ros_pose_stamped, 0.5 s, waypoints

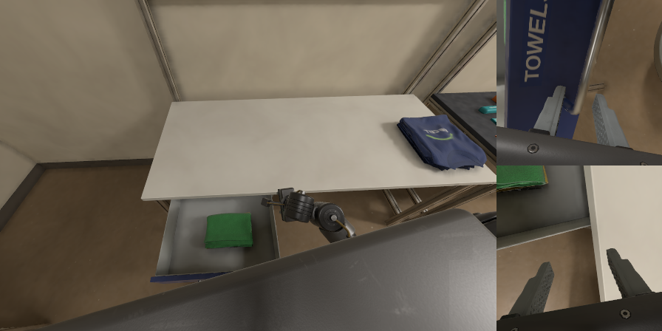R 376 -219 930, 46 -5 -89, 88 -10 46, 65. L 146 144 733, 75 -15 -64, -63 12 -77, 34. Base. Head -14 54. Camera 120 -18 1602, 56 -14 -81, -25 -97 0
right_pose: {position: {x: 0.3765, y: -0.2190, z: 0.9304}, orientation: {x: 0.724, y: 0.647, z: 0.161, w: 0.178}}
right_gripper: {position: 0.0653}
left_pose: {position: {x: 0.1456, y: 0.1441, z: 0.7329}, orientation: {x: -0.577, y: 0.699, z: -0.327, w: 0.267}}
left_gripper: {position: 0.0343}
base: {forward: 0.0000, left: 0.0000, turn_left: 0.000}
head: {pan: -0.248, tilt: 0.950}

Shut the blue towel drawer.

right_pose: {position: {x: 0.3784, y: -0.2262, z: 0.9303}, orientation: {x: 0.723, y: 0.647, z: 0.162, w: 0.180}}
left_pose: {position: {x: 0.1451, y: 0.1410, z: 0.7260}, orientation: {x: -0.577, y: 0.699, z: -0.327, w: 0.267}}
head: {pan: -0.249, tilt: 0.950}
